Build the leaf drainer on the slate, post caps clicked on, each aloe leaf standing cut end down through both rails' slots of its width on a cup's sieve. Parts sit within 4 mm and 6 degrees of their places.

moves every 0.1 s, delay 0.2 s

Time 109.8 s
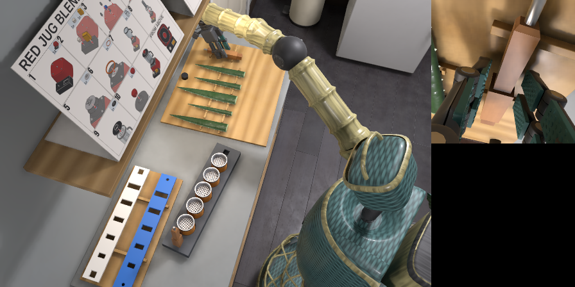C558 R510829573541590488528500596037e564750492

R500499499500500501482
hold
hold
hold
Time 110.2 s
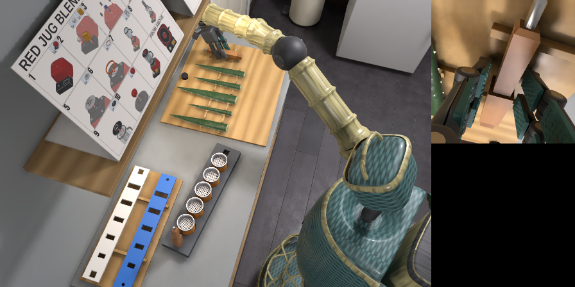C558 R510829573540591488528500596025e564750492

hold
hold
R500499499500500500490
hold
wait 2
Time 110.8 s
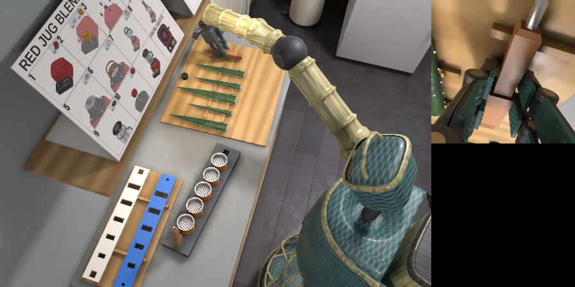C558 R510829573540591488528500596025e564750492

hold
R500486499
R500472497500499501500
R501466485501496505500
R502469473501492509500
R502476465500489512500e534445479
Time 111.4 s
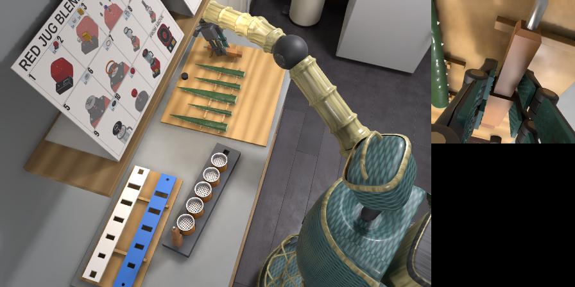C558 R510822572539591489526501596025e567742489

R501484462500488514500e540448481
R501490462500488515500
R501489461499488515500
R502488461499488514500
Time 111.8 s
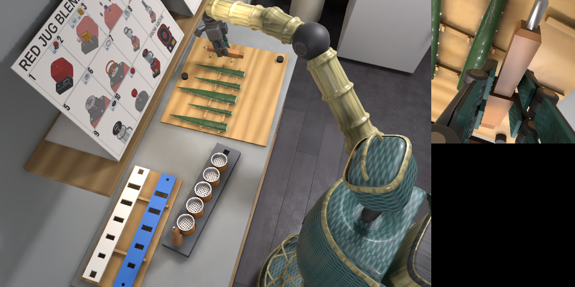C558 R510813556522597496509502600025e583719479

R502489461499488514500
R501490461498488514500e547477497
R501490461497488514500
R501491461496488514500
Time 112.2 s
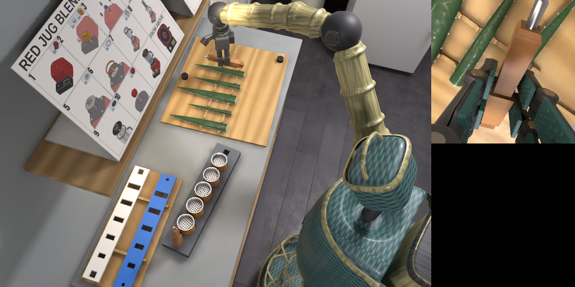C558 R510809539501600498489502599025e602706474

R501491460495488514500
R501492460494488514500e546499513
R501492461494488514500e545504518
R501493462493488513500e542508520
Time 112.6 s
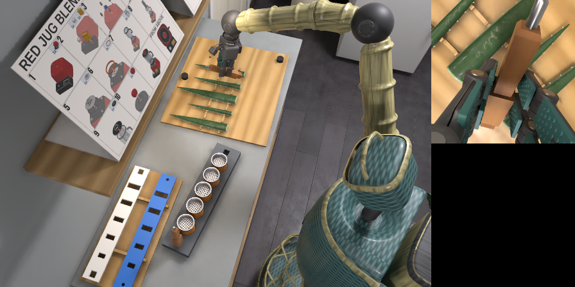C558 R510804520481598492470502595025e622701476

R501493461493487513500e539512523
R501493461492487513500e537517525
R501493461491488512500e533521527
R501494461491488512500
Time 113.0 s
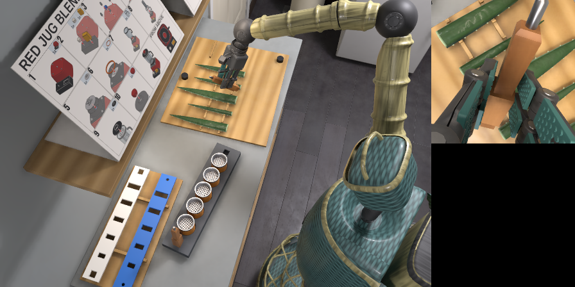C558 R511801503464591478452502588025e639705484

R501495460490487512500
R501495460489487511500
R501496461489488510500
R501496461489488510500e511535532
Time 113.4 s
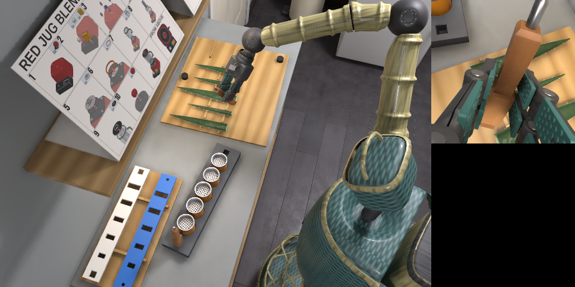C558 R511798484455579460436502577025e650716495

R501495460488487510500
R501496462488487510500
R501496462487487509500
R501496461487487509500
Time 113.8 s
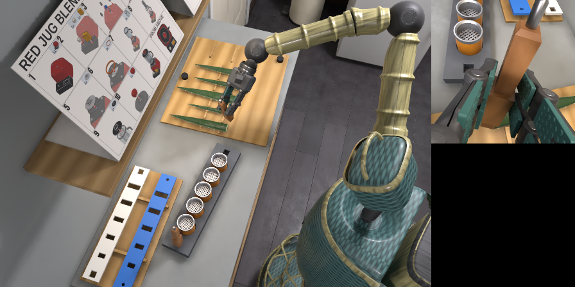C558 R512796467453565440422502563025e654729507

R501496464488488509500
R501499472491491507500
R501502481493494504500e492522514
R500502491496497502500
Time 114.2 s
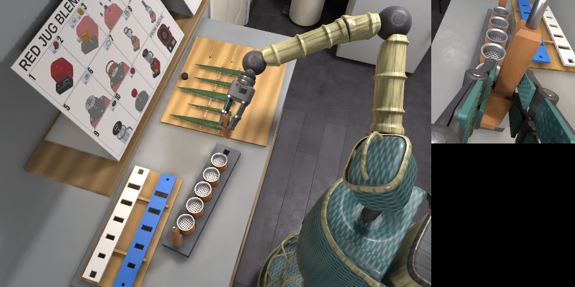C558 R512794450458548423412499547025e651741516

R499501498498499501500
hold
hold
R499510500
